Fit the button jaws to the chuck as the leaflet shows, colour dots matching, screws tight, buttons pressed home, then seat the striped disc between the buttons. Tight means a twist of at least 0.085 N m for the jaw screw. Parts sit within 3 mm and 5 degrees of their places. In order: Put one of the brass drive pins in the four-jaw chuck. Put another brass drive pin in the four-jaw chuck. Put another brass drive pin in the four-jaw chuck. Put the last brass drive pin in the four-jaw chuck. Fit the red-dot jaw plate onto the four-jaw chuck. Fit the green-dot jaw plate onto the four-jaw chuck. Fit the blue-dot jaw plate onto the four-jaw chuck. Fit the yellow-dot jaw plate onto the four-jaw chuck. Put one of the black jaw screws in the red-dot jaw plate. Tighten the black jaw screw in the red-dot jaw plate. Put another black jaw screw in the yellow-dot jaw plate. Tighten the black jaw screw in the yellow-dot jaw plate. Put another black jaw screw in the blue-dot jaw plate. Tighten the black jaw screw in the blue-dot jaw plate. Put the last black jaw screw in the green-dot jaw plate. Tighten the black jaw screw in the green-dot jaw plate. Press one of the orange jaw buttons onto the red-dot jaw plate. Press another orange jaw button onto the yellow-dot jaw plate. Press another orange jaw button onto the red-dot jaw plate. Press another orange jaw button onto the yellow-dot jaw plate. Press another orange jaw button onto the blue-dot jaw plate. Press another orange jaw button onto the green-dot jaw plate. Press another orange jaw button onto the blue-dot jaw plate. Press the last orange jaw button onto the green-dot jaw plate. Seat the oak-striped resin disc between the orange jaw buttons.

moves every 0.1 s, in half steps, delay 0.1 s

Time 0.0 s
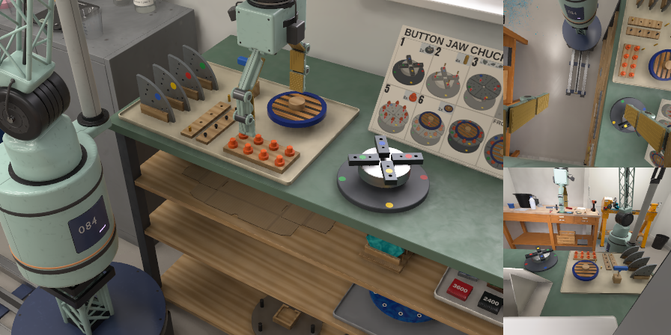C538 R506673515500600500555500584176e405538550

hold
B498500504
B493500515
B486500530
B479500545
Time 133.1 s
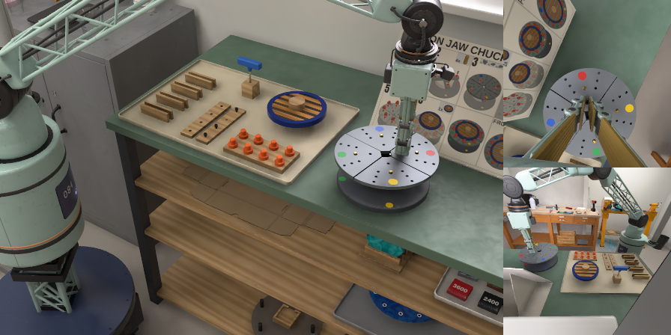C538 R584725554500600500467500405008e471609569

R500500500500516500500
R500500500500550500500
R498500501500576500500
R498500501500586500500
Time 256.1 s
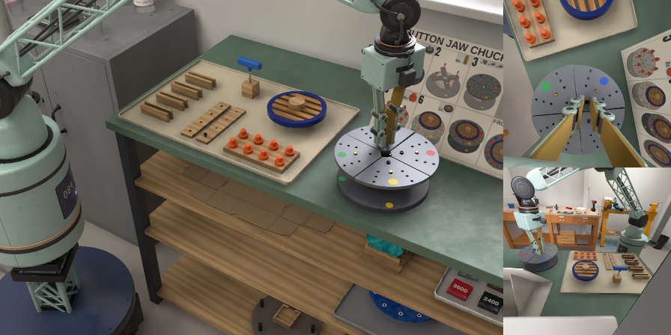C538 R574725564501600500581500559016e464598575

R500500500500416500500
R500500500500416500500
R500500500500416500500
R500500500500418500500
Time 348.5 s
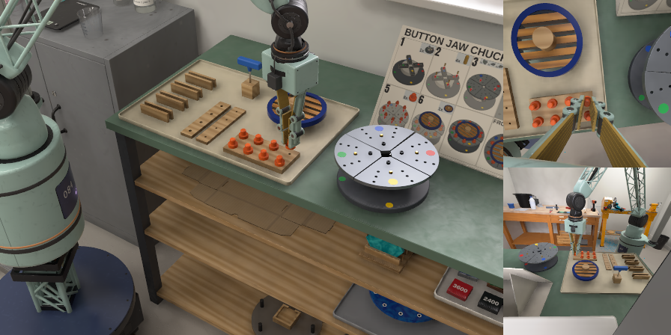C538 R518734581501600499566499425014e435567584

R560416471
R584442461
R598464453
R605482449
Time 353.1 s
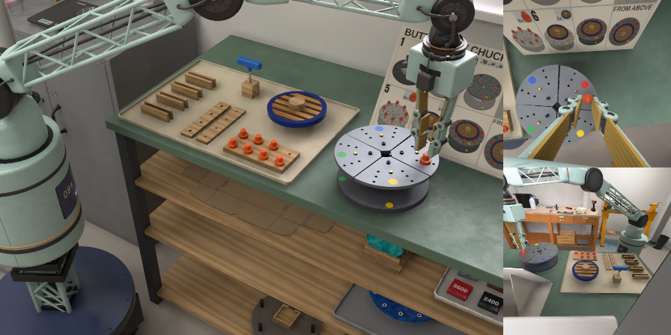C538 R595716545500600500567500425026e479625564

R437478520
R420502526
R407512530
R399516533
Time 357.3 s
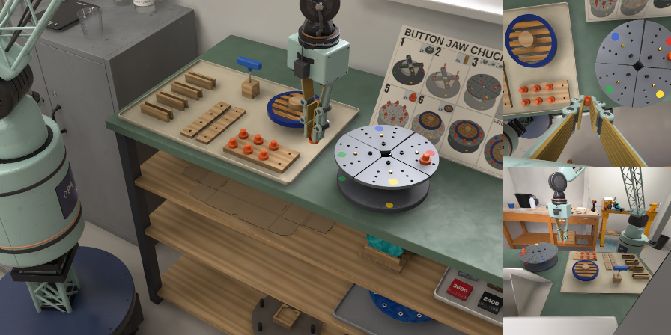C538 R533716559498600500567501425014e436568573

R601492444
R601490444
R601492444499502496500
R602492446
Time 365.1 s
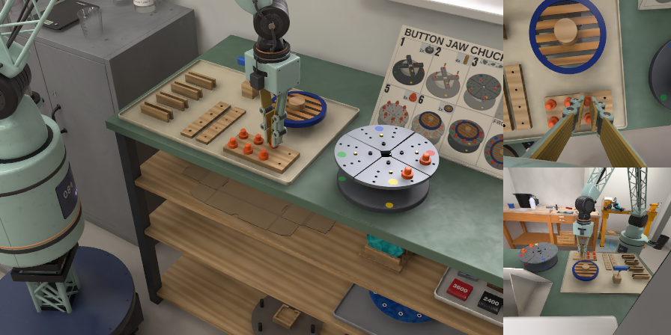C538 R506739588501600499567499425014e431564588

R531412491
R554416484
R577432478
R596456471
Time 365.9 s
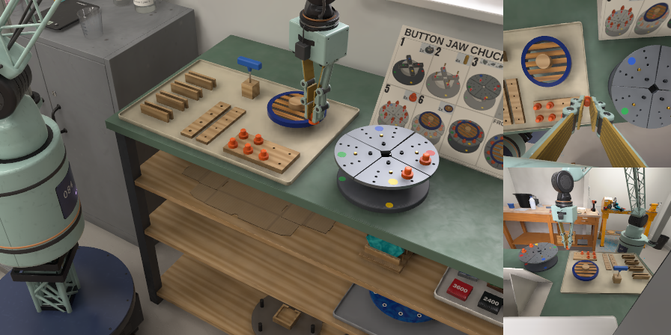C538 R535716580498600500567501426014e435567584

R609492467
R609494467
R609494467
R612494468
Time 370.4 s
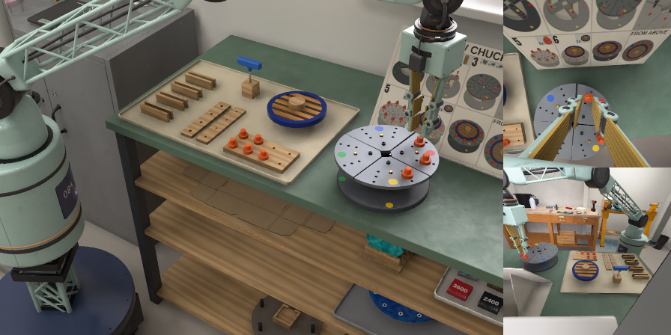C538 R594715564501600499567499425026e477618575

R412500515
R396514519
R388516520
R384518519
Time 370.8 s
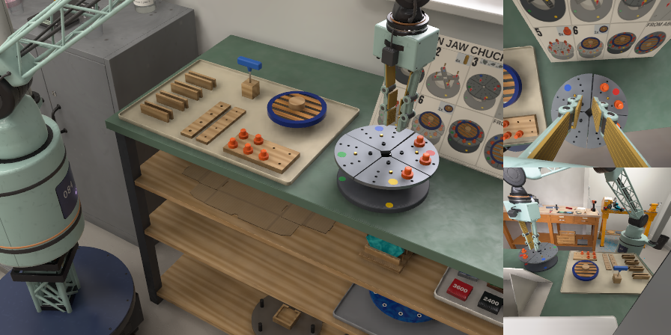C538 R578714566501600499567499425026e464597576

R384516519
R384518519
R384518519
R384518519
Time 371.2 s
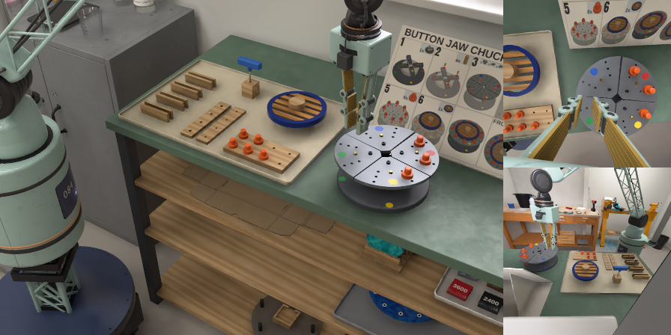C538 R554718570502600499567498425026e448578579

R386518518
R386520518
R386520518
R384520519
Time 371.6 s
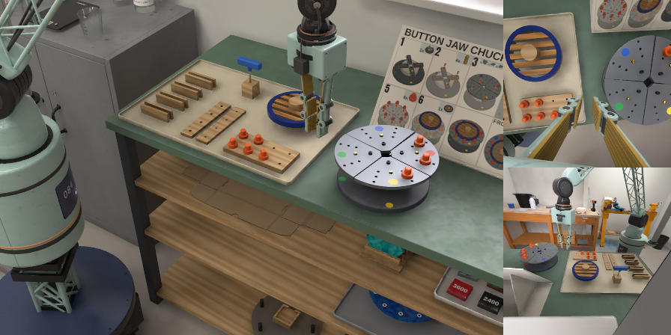C538 R530722573503600499567498425026e434566581

R388522520
R398530518
R414542515502500506500
R444558509
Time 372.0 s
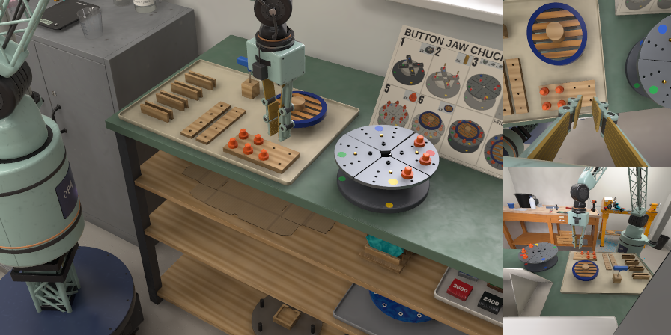C538 R507727577503600499567498425026e423558582

R474568505
R494560502
R498542501
R500518500
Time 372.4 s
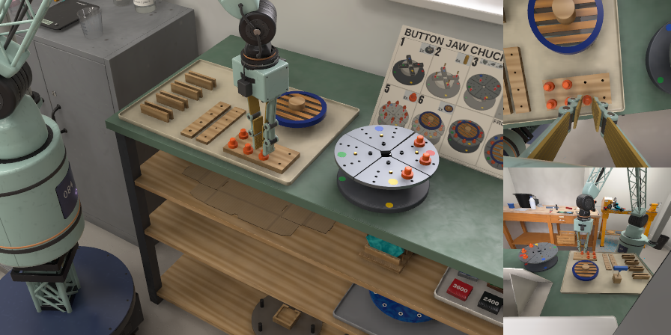C538 R500740578501600500567499425026e427561582

hold
hold
hold
R500500500
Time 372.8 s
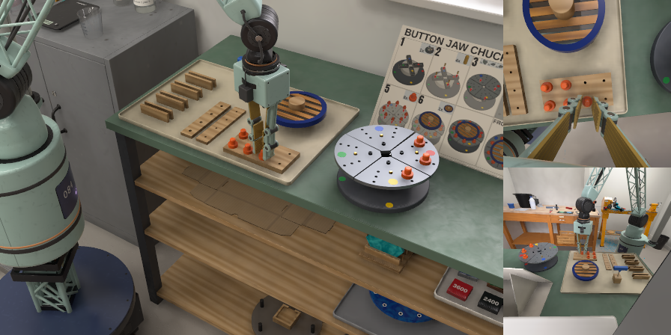C538 R499742578500600500567500425026e429563582

R500500500500500500474
hold
R500500500
hold
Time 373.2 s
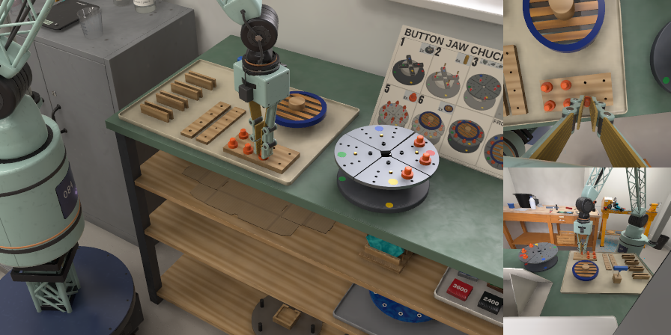C538 R500742578500600500567500425015e429562582

R500498500
R500480500
R505458496
R520438485
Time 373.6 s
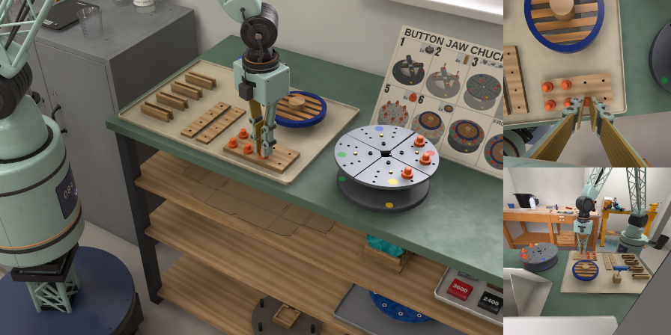C538 R500739578500600500567500425014e428562582

R543436470
R566446452
R583462440
R595472431
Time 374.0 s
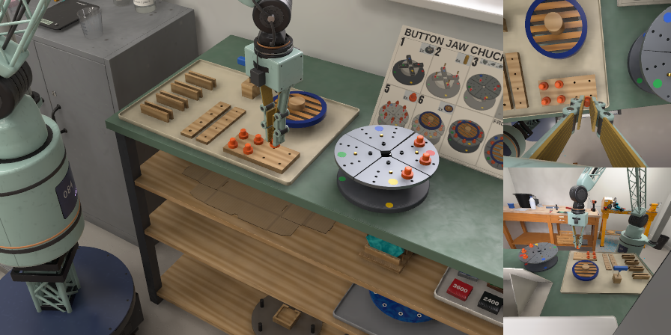C538 R509727571500600500567500425014e425559580

R595474431
R597474431
R595474431
R597472431
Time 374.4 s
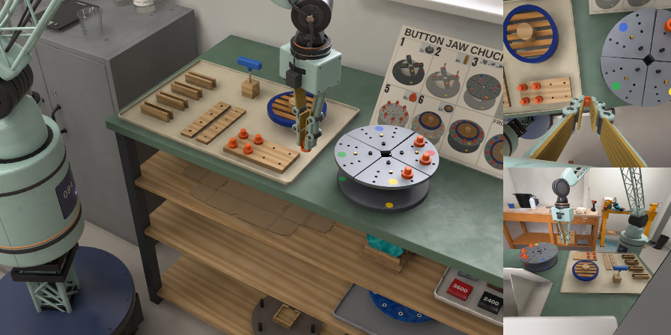C538 R529721558498600501567502425014e434567573

R595474431
R594474429
R595474431
R590478435
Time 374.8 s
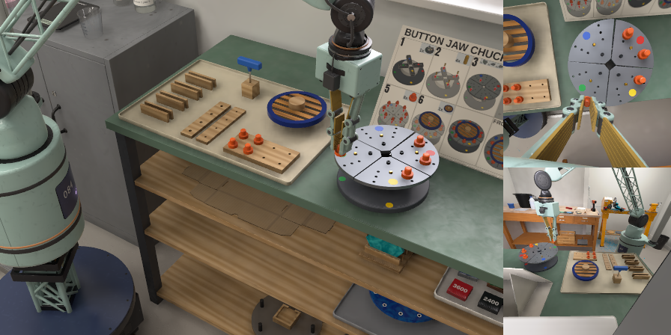C538 R548715545498600501567502425014e444577566

R583486440
R564510453
R546534467
R524544483
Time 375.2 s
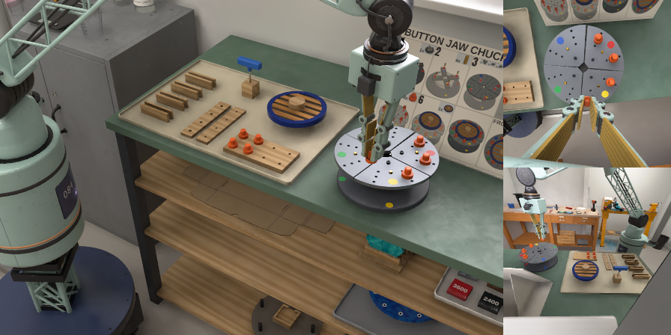C538 R563714534498600501567502425014e455589559

R510536492
R501520497
hold
hold
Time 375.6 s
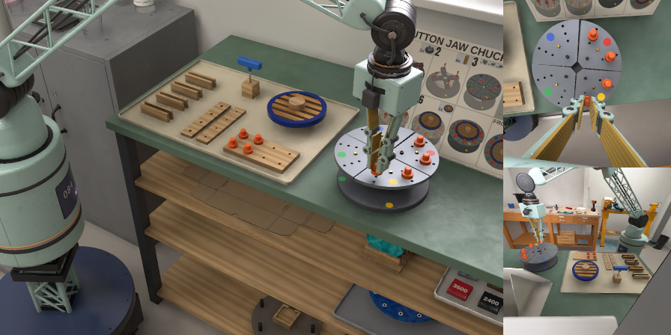C538 R565720533500600500567500425014e458593558

hold
R500510500
R501518502
R501522502
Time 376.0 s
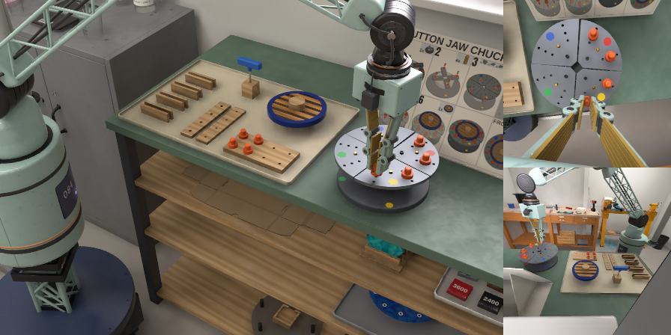C538 R565721533500600500567500425014e458593558

R500518500
R500520500
R500522500
R500518500
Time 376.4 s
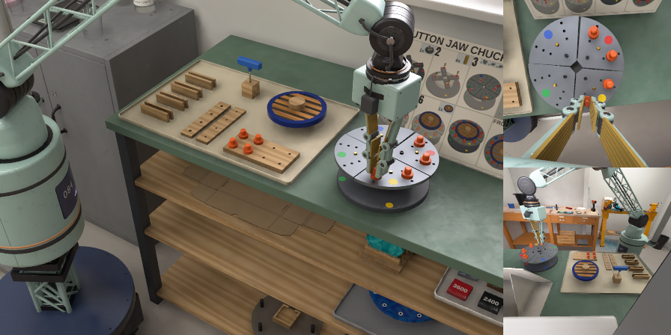C538 R565723533500600500567500425014e459594558

hold
hold
R500506500
R500498500
R500496500
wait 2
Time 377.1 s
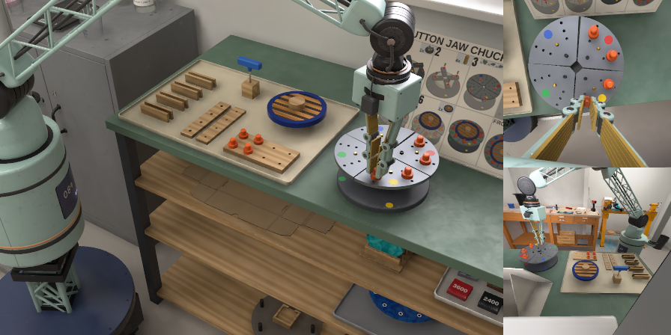C538 R565723533500600500567500425014e459594558

R500496500500502500512
hold
hold
hold
hold
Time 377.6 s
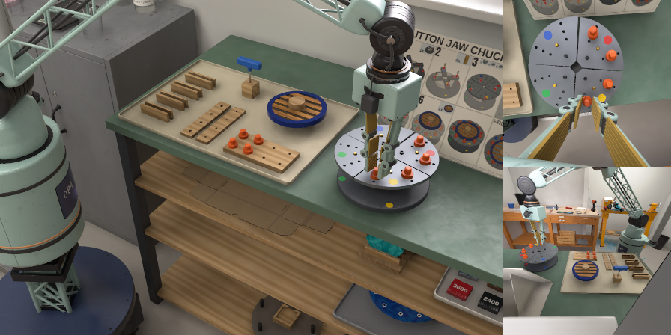C538 R565722533500600500566500425026e458594558

hold
R500490500
R500470500
R494452506
R482444517
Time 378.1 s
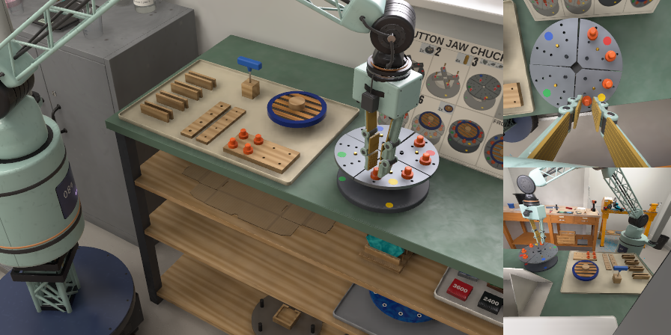C538 R565720533500600500566500425026e458593558

R463458534
R444482551
R430506567
R420518576
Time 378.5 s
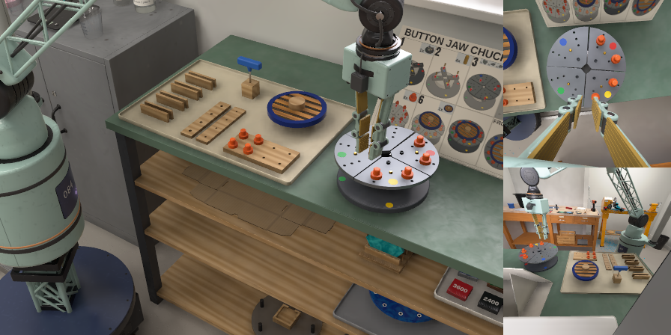C538 R558712539501600500566499425026e451584562

R417518577
R417520577
R417520579
R417520577
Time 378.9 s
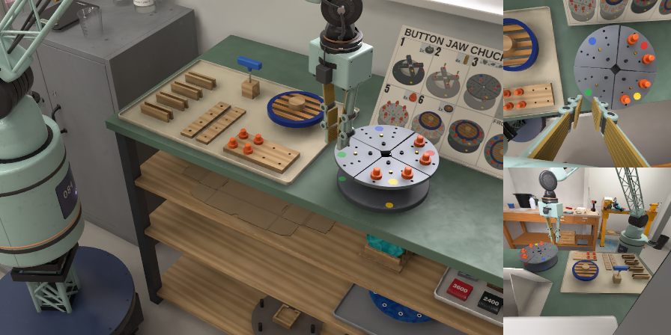C538 R542716554502600499566498425026e440572571

R417520577
R419520577
R419520579
R419520579
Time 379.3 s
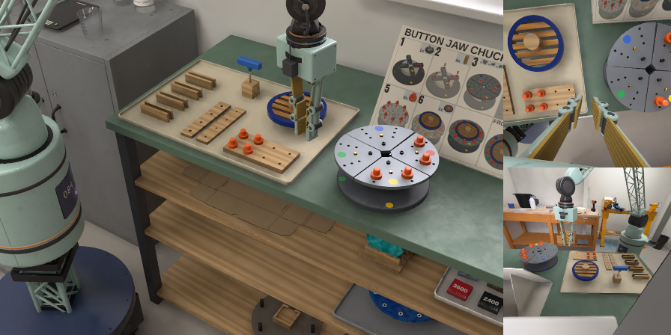C538 R524721570502600499566498425026e430563579

R419520577
R419522577
R421528572
R432538561
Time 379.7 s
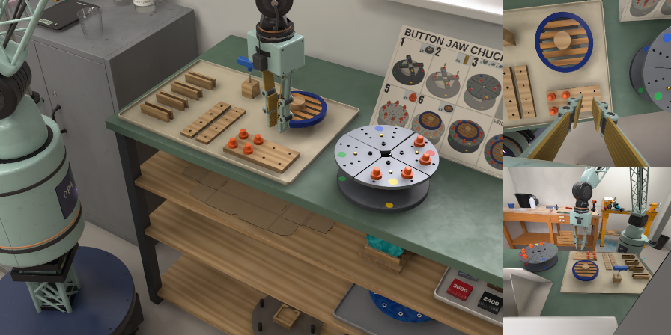C538 R507725586502600499566498425026e422557587

R452552546
R473564526
R491564510
R498548501
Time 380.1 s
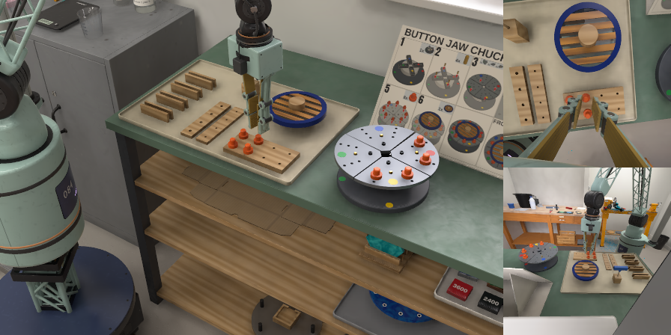C538 R496735595501600499566498425026e422558592

R500528500
R500512500
hold
hold
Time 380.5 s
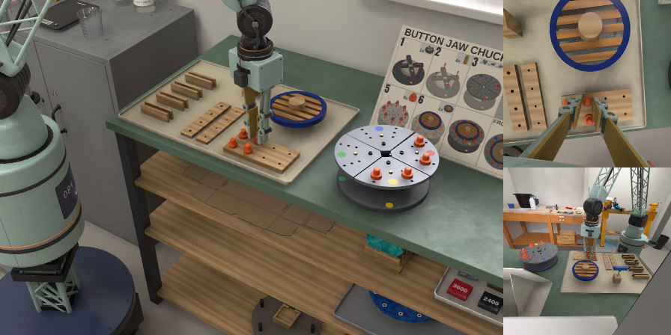C538 R496742595500600500566500425026e428561592

hold
R500500500500500500474
hold
hold
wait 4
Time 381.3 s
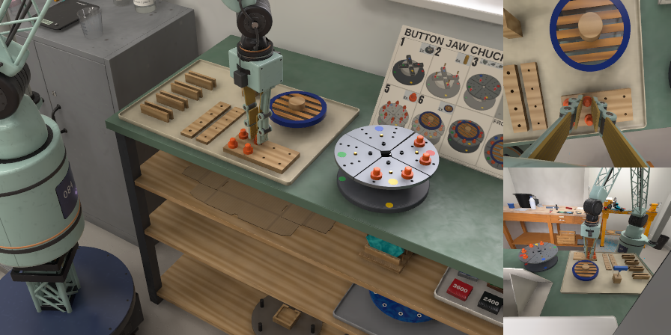C538 R496742595500600500566500425016e428561592

hold
R500490500
R502470499
R514448497
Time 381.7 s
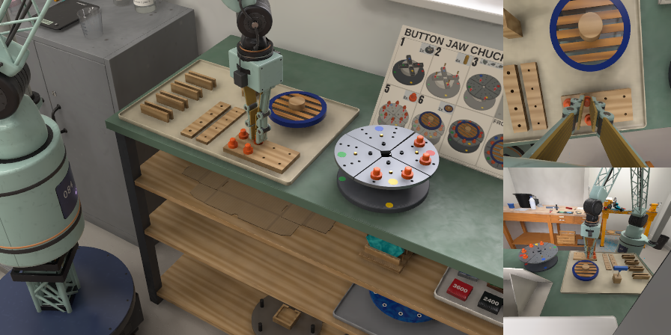C538 R496742595500600500566500425014e427561592

R533436493
R562440485
R588458478
R607472474
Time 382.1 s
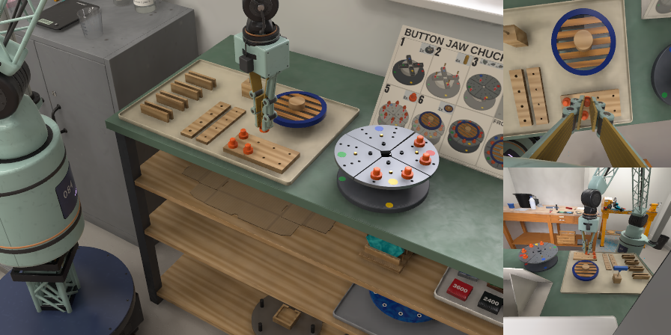C538 R502730594500600500566500425014e423558591

R614478474
R614476474
R612476474
R612476474
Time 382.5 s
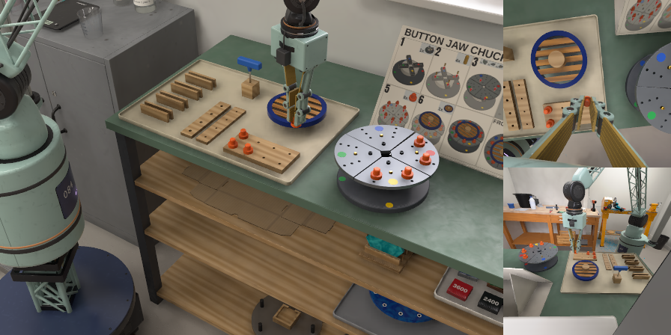C538 R524724589498600500566502425014e434566588

R614476474
R615478473
R613478472
R613478472
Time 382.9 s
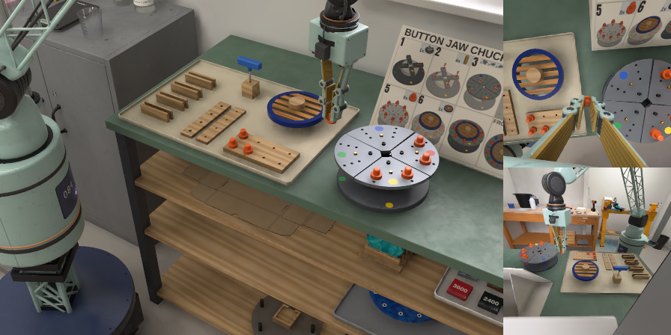C538 R547719584498600500566501425014e446576586

R614476474
R610480475
R604484477
R586502479
